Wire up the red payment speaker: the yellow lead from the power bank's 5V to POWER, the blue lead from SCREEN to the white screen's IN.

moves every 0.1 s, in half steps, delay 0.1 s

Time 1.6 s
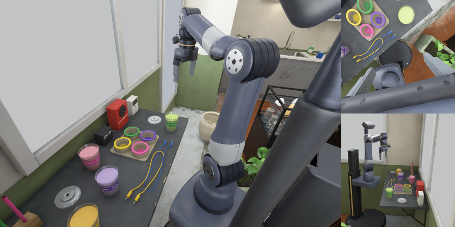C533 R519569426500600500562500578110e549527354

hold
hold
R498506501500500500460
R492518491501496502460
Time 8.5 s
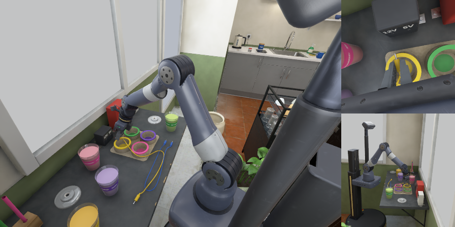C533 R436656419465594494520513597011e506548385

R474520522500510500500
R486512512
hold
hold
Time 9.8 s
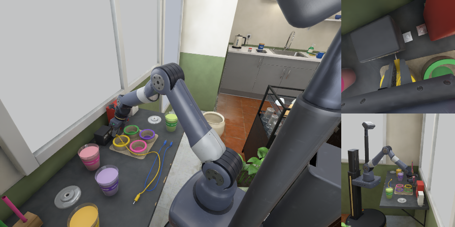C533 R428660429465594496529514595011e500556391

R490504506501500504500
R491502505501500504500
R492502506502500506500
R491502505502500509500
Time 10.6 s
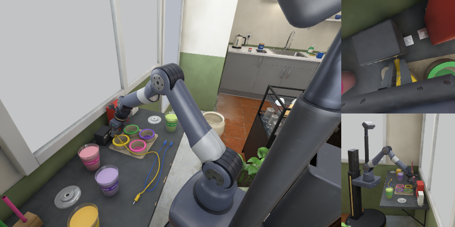C533 R426660429460592498528514595011e500556391

R485502507501500504500
R478502508
R474502509
R477502509
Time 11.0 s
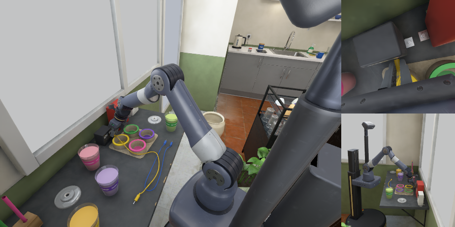C533 R425660430459591498528514595011e500557392

R482502507
R487502506
R494502505
R498502504
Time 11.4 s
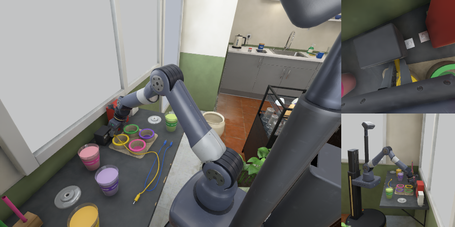C533 R425661430459591498528514595011e499557392

R501502502
R501502502
hold
hold
R501502502500500500519
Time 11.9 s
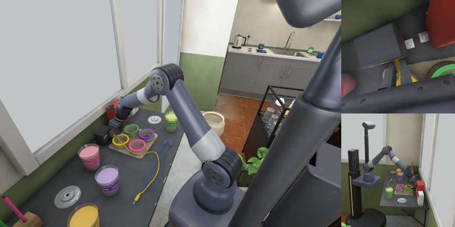C533 R425661430458591499528514595011e500556391

hold
hold
hold
hold
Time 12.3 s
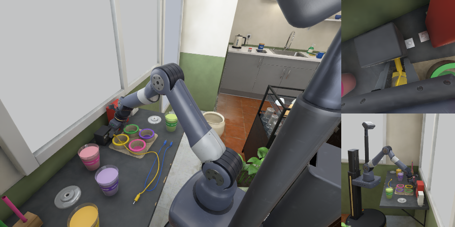C533 R425660430458591499528514595030e500556391

hold
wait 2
R508488504
R517470499500496500500
R534460481501486502500
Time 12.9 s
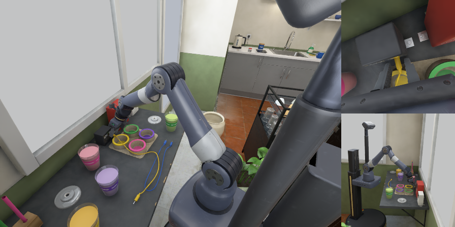C533 R426658430458591499528514595030e501555391

R552458459503474500500
R565468431504460499500
R568484410504452499500
R567494403504448499500
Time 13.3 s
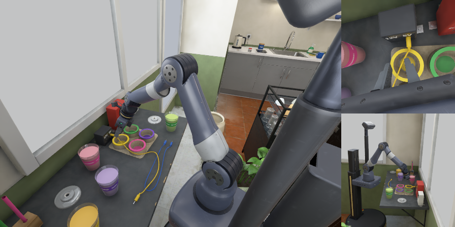C533 R438650417458591492505511599030e510546385

R565500403504446502500
R562506403504446502500
R560508404503448500500
R562510403503446500500
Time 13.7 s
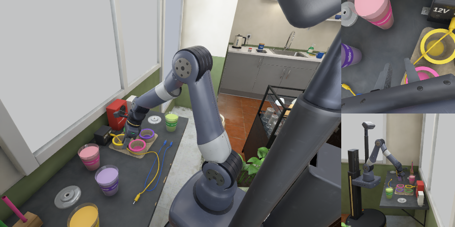C533 R452650395463591480466507594030e518538375

R560512404501446502500
R557514404501448502500
R558516401503448503500
R559518400503448503500
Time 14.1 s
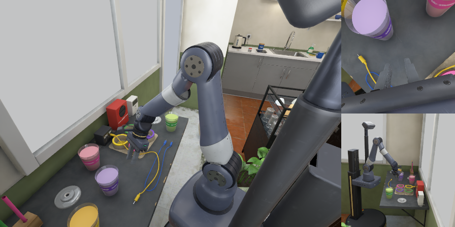C533 R464652373472591469432504573030e523534367

R558522401501448504500
R543524418501458504500
R530524440500468503500
R520522459498478501500
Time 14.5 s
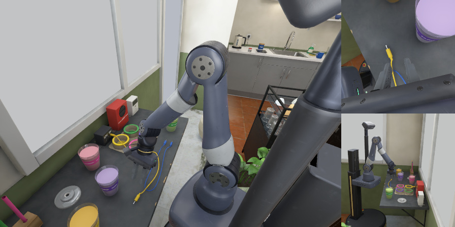C533 R475656353481591463411500546030e526532361

R511518475498486501500
R504512489
hold
hold
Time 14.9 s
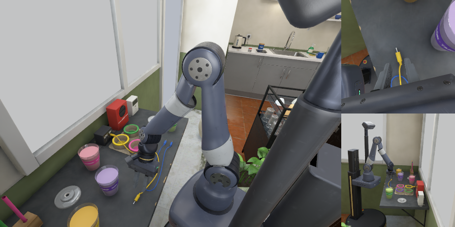C533 R477659347484590460407500537030e523532360

hold
R496516498
R494528492502500499500
R492538488
R492542488
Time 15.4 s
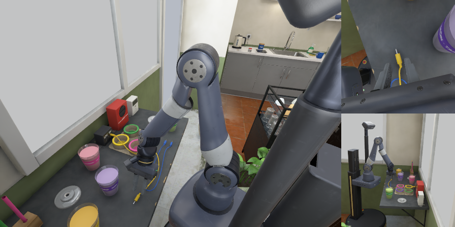C533 R476662346484591461407500537030e520533360

R494536492
R495524494
R497512497
hold
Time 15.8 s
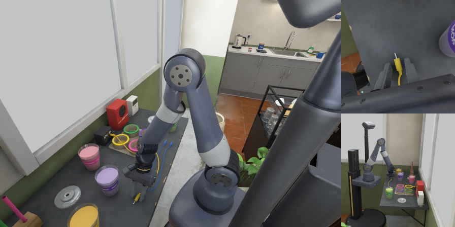C533 R475669343484591461407500537030e512537361

hold
R498502504500500500470
hold
hold
hold
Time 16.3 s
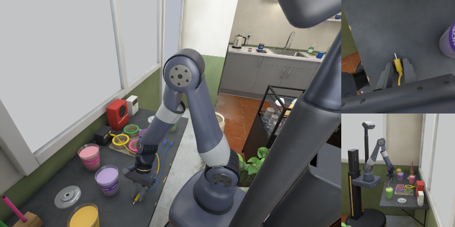C533 R475669343484591461407500537019e512537361

hold
hold
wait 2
R500482506500502500500
R499458508500506500500
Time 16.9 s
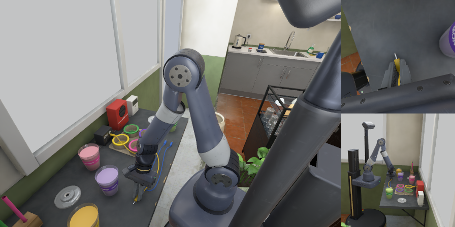C533 R475669343484591461407500538011e512537361

R496426517500514500500
R491402529498522501500
R486390549497528500500
R481392564499530498500
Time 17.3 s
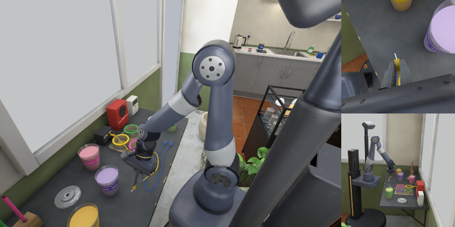C533 R474650347479591464413499549011e529530356

R477398578499530498500
R474406587500530500500
R472416597500530500500
R470426604500530500500
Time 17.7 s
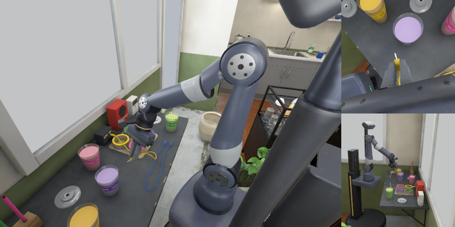C533 R469628364471591469426500568011e545527352

R470442612502532499500
R470456622502532499500
R474474627500530500500
R478490629500530500500
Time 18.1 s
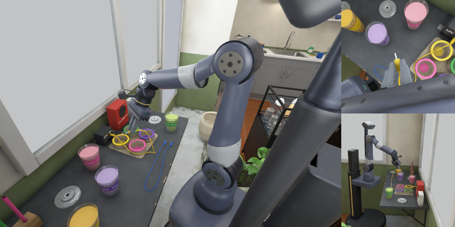C533 R464615389465591477444500583011e543528356

R482498633500532500500
R483500635500532500500
R485502634500530500500
R482504633502530499500
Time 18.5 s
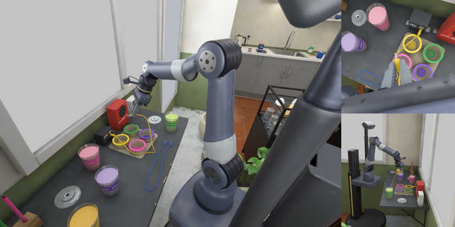C533 R461614417461591485465501594011e535531368

R477510630503530500500
R473520625501530502500
R474550614500532500500
R474580599500532500500
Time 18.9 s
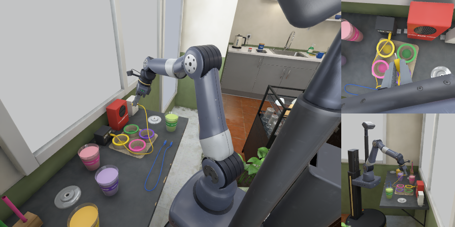C533 R456616445459591494488501599011e527538384

R474602580501530502500
R473614567503530500500
R473616557502530499500
R469616550500528500500
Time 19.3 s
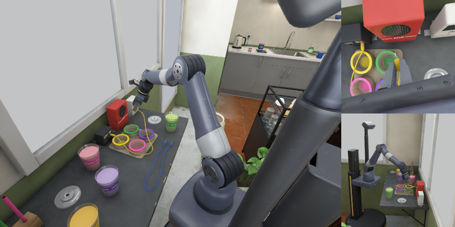C533 R452638461459591504511501599011e519549398

R466604540501524502500
R464584528501518502500
R470558517500510500500
R478538511
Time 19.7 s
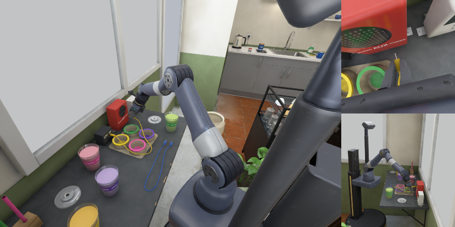C533 R445657469460591510527501596011e511561407

R487520506
hold
hold
hold
hold
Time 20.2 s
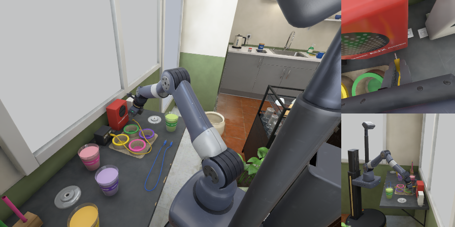C533 R443660470460591511527501596011e508565408

hold
R500506503
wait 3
R498502513
R497500521502500499500
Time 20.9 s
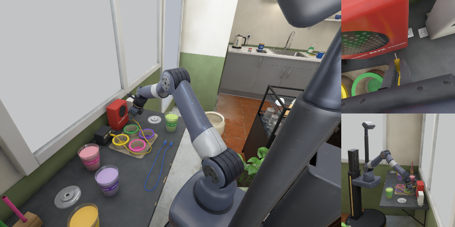C533 R443661470460591511527501596011e508565408

R493500519
R488500513
R482502510
R481504508
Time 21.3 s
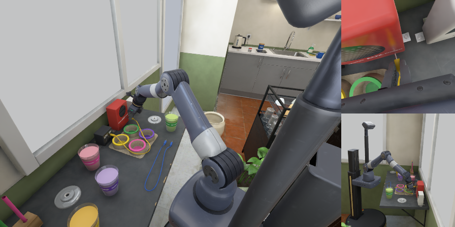C533 R441660473461591512527500596011e507567410

R478504508
R478502508
R475502508
R472502511
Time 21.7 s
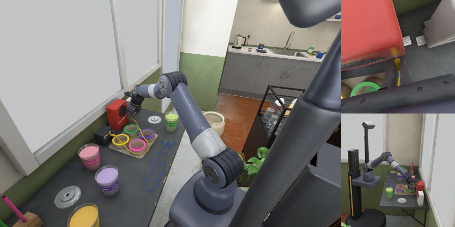C533 R439660474462592511528500596011e505569410

R474502509
hold
R487502506
R493502504
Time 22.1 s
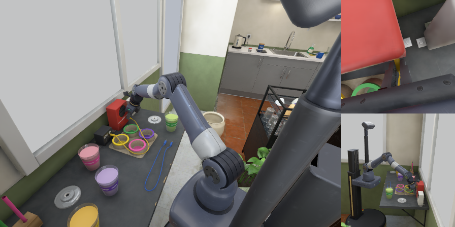C533 R438660474463592511527500596011e504571411

R497502503
R498502501
R500502500500500503500
hold
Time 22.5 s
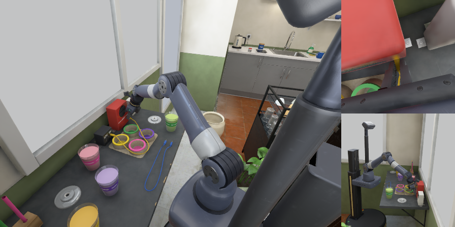C533 R438660474461591512528499596011e505570410

hold
R501502502498500501519
hold
hold
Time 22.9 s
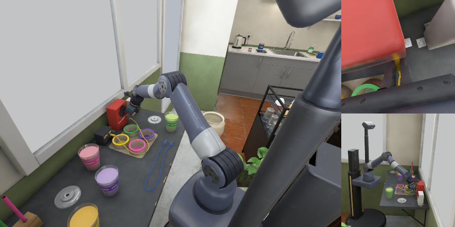C533 R438660474461591512528500596017e505569410

hold
R498504504
hold
hold
R506488500
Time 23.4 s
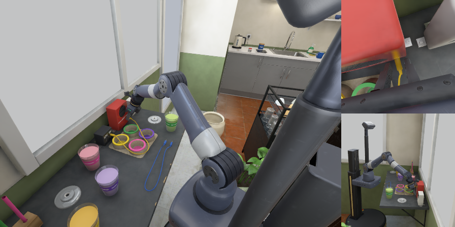C533 R438660474460591512528500596030e505569410

R517472496500504500500
R540460479500518500500
R560462462500532500500
R569474449500544500500
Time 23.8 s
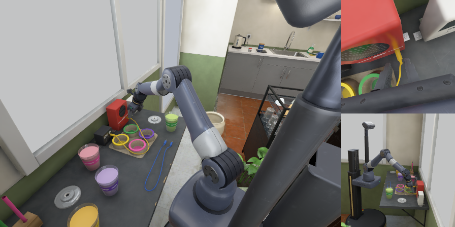C533 R444653470461591516537500593030e509562406

R573488441497550500500
R573496441497554500500
R570502443499554498500
R569506442499552498500
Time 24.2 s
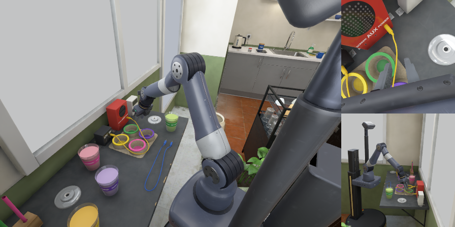C533 R460650456470591529569500572030e517546393

R567508443499552498500
R568510445497554500500
R567512446497556500500
R567514446497554500500
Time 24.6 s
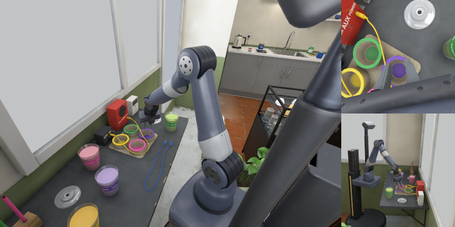C533 R475651443483591538592500540030e522539382

R566516444499554498500
R567518446499554498500
R567520449498552501500
R556522461498546501500
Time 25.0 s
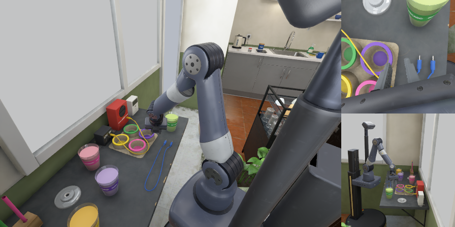C533 R490654430500591541600500501030e525535374

R544522471499538498500
R530520483499526498500
R521518490500518500500
R510514499
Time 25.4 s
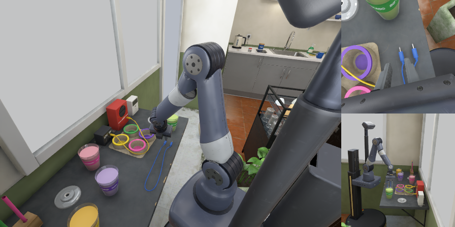C533 R499658423510591540597500476030e525534373

R501508502
R500504503497502500500
hold
R500502503
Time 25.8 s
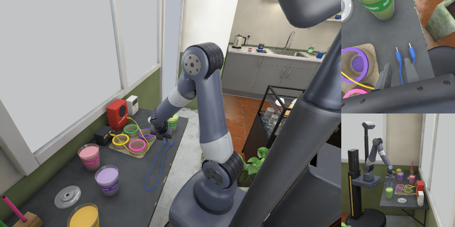C533 R499659423511591539596500473030e525535373

hold
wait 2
R502514509
R506528516500498500500
R507538520
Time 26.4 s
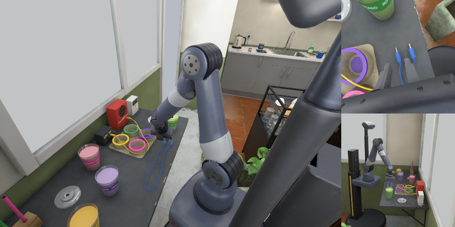C533 R500661424511591539596500473030e524535374

R505542522
R503534519
R502524512
R501512507
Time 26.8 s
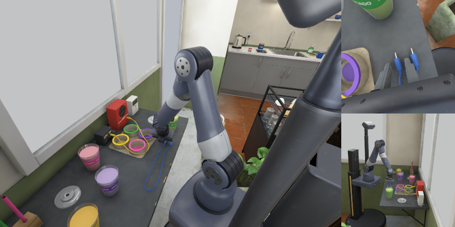C533 R501668427510591539597500474030e520539381

R500506506
hold
hold
R500502503500500500470
hold
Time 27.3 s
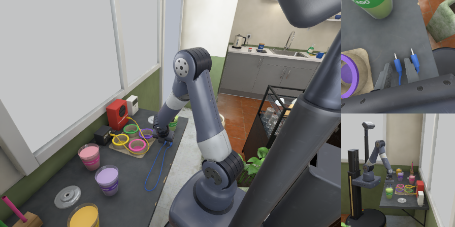C533 R501669427510591539597500474030e519540382

R498502504
hold
hold
hold
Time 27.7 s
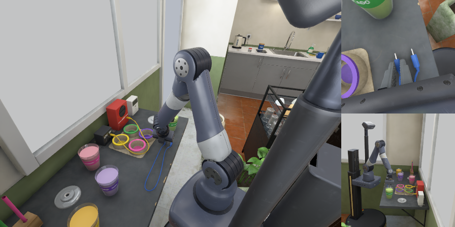C533 R501669427510591539597500474011e519540382

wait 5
R500500503
hold
hold
hold
R498484504500496500500
R497458505500490500500
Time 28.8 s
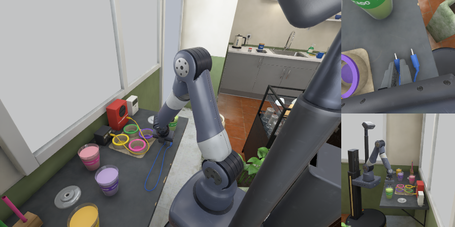C533 R501669427510591539597500474011e519540382

R494426508497476500500
R486402514496462501500
R474390522496454501500
R462392530496450498500
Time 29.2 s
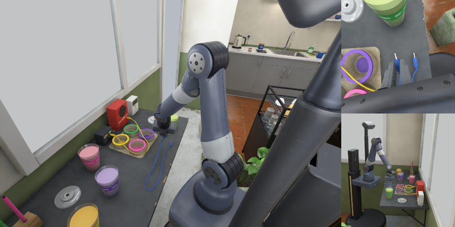C533 R500653429503592539600501491011e531533372

R441408542496448498500
R424428556496448498500
R409454566497448497500
R403472572497448497500
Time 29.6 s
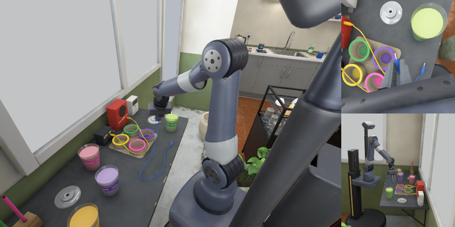C533 R488632437489593535596501529011e537530367

R399482573497450500500
R402488570497452500500
R410498558499456498500
R420512539499460498500
